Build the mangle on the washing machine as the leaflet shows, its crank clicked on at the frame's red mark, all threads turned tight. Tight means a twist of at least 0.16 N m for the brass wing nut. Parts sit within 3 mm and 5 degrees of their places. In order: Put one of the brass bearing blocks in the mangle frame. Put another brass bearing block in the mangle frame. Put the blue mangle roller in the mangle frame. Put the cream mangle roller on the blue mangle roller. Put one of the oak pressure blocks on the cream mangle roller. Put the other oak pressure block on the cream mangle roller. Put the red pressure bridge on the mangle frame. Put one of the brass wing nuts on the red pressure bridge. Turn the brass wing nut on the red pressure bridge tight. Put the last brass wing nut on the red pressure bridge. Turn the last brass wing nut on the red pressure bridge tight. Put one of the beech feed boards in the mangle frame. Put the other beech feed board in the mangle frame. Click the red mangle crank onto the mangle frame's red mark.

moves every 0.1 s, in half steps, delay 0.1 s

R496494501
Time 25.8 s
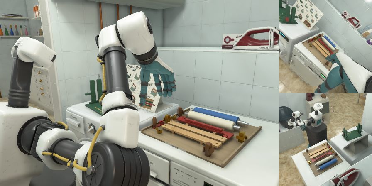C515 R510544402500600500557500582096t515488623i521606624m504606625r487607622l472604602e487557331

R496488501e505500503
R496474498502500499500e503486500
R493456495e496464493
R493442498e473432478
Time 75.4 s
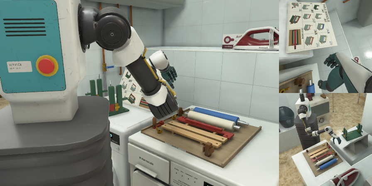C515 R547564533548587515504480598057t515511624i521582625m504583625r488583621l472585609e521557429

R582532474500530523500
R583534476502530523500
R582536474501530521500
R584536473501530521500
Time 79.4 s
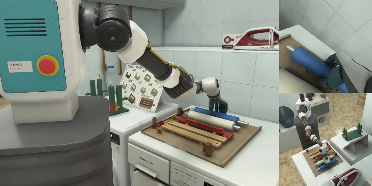C515 R602606516500600500572500570041t515518624i521574625m504575625r487575622l472573609e534541438

R497432499r500494499
R497406497i500479495l500498500
R491386499t501535489r500495499
R484384502
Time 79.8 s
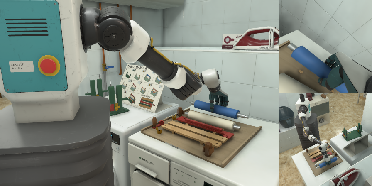C515 R603594516500600500572500570041t517518624i521574625m504574625r487574622l472570609e539540432

R473384508502502499500
R464386513500504500500
R459386515500504500500
R457386516500504500500
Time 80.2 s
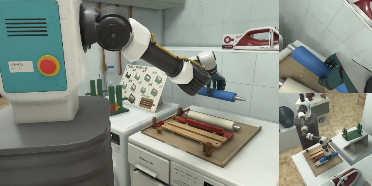C515 R597571519500600500573500568041t517518624i521574625m504574625r487573622l472570609e545535428

R457386516500504500500t500535489l500498500
R455388517500504500500
R451392518500504500500
R444394523500504500500
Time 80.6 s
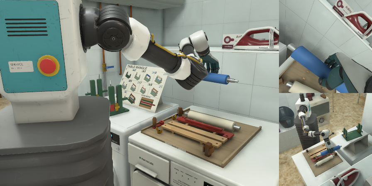C515 R588549523501600500575499566041t516518624i521574625m504574625r487573622l472570609e544531434

R431410528500506500500t499536489
R415430536500508500500
R405454542500510500500
R397472545500510500500
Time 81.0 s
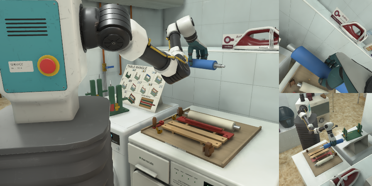C515 R573533530500600500579499562041t516518624i521573625m504574625r487573622l472570609e533529449

R395484545500510500500
R397490545500510500500
R399490544500510500500
R397492545500510500500t498536489
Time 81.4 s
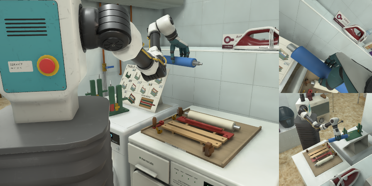C515 R551532541500600500583500555041t516518625i521573625m504574625r487573622l472570609e513530463

R397492545500510500500
R395492545500510500500
R400498541500510500500
R404510540500510500500
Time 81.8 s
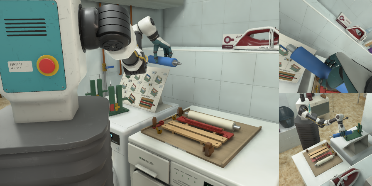C515 R532532550500600500587500549041t515517625i521573625m504573625r487574622l472570609e494526471

R429512528500508500500
R466502513
hold
hold
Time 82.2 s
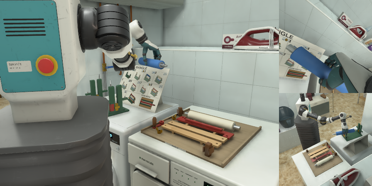C515 R517535557500600500589500545041t515517625i521573625m504573625r487574622l472570609e483522474

R500490494
hold
hold
hold
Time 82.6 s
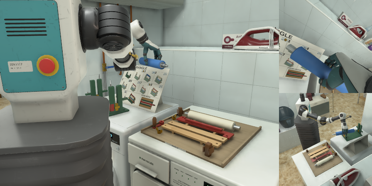C515 R517535557500600500589500545041t515517625i521573625m504573625r487574622l472570609e483522474

R496488495
hold
hold
hold
hold
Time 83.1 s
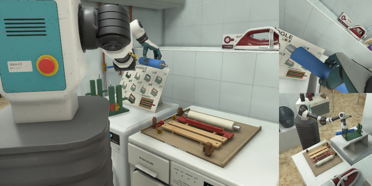C515 R517535557500600500589500545041t515517625i521573625m504573625r487574622l472570609e483522474

B503507504
B509519512
B515533520
B520544526
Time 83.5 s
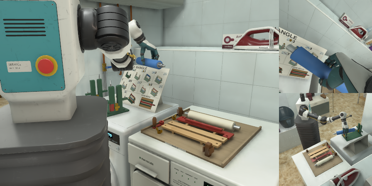C515 R510535559499600500588500547041t514517625i521573625m504573625r487574622l472571609e478522476

Rt500536488m501491498l499498500 B524551531
B525554533
R503492497 B524553532
B522549529
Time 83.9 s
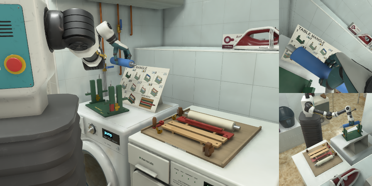C515 R466535574501600500584500555041t514517624i521573625m504574625r487574622l472571609e447521486

B518539524
B512527517
B506513508
hold
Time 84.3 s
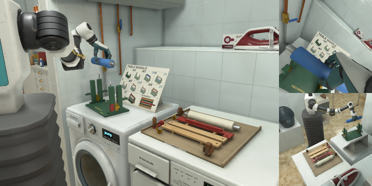C515 R438535580501600500580500560041t514517624i521573625m504574625r487574622l472571609e423522492

hold
hold
hold
hold
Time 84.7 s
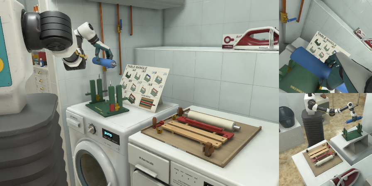C515 R442535580500600500580500560041t514517624i521573625m504574625r487574622l472571609e422522493

hold
hold
hold
hold
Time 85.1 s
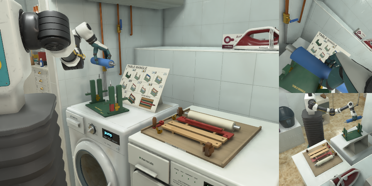C515 R439535580500600500580500560041t514517624i521573625m504574625r487574622l472571609e421522493

hold
R499528496
R502566498500498500500
R504588497l501498500
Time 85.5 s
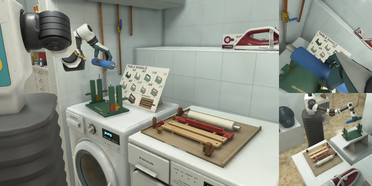C515 R440540580500600500580500560041t514517624i521573625m504574625r487574622l471571609e421523492

R508578499500498498500
R506570497
R503558495
R499550496
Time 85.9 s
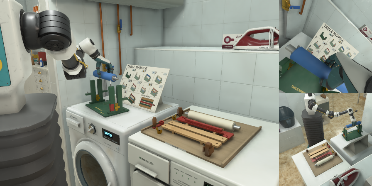C515 R442557581501600499579500561041t514517624i521573626m504574625r487574622l472571610e423532488

R497544494
R497546496
R499550496
R499558496
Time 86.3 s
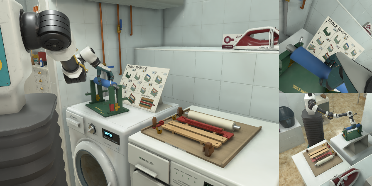C515 R442571581501600499579500561041t515517624i521573626m504574625r487574622l472571610e424536486

R499566496
R499570496
R499566496
R499548496
